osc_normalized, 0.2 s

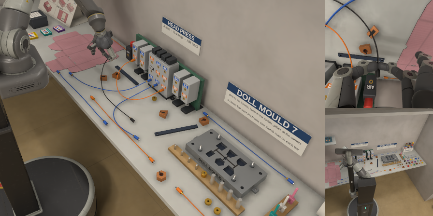R 554 233 113, 22 7 -97, -24 97 2, 0, tips 0 -14 158, 30 104 171, 0 7 161, -30 105 171. Base. Camera -28 -1224 1107, 42 62 -66, 86 -51 6

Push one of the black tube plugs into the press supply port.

[0.236, -0.008, -0.135, -0.015, -0.015, -0.108, 1.00, 0.000, 0.008, -0.006, 0.000, -0.018, 0.013, 0.000, -0.006, -0.006, 0.000, -0.007, 0.007, 0.000, 0.000, 0.000]
